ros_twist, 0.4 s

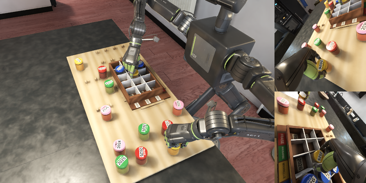R 422 -115 82, 0 0 -100, 70 72 0, 36, tips 15 11 124, 15 81 125, 6 44 70, -10 40 63, -22 40 56. L 443 337 76, 0 0 -100, -72 70 0, 26, tips 15 -18 124, 16 -74 125, 6 -44 71, -10 -40 63, -21 -40 57. Base. Camera 741 654 759, -29 -65 -70, -92 40 0

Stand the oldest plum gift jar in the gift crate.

right_twist: {linear: {x: 0.008, y: -0.008, z: 0.082}, angular: {x: 0.01, y: -0.01, z: -0.02}}
right_gripper: {position: 0.035}
right_thumb: {thumb_x: 0.000, thumb_y: 0.000, thumb_z: 0.000}
right_index: {index_x: 0.000, index_y: 0.000, index_z: 0.000}
right_middle: {middle_x: 0.000, middle_y: -0.002, middle_z: 0.003}
right_ring: {ring_x: 0.000, ring_y: 0.000, ring_z: 0.002}
right_little: {little_x: 0.000, little_y: 0.000, little_z: 0.003}
left_twist: {linear: {x: 0.000, y: 0.001, z: 0.100}, angular: {x: 0.00, y: 0.00, z: 0.00}}
left_gripper: {position: 0.011}
left_thumb: {thumb_x: -0.002, thumb_y: -0.004, thumb_z: 0.000}
left_index: {index_x: 0.000, index_y: 0.006, index_z: -0.001}
left_middle: {middle_x: 0.000, middle_y: 0.000, middle_z: -0.010}
left_ring: {ring_x: 0.000, ring_y: 0.000, ring_z: -0.009}
left_little: {little_x: -0.001, little_y: 0.000, little_z: -0.004}
cmd_vel: {linear: {x: 0.000, y: 0.000}, angular: {z: 0.000}}
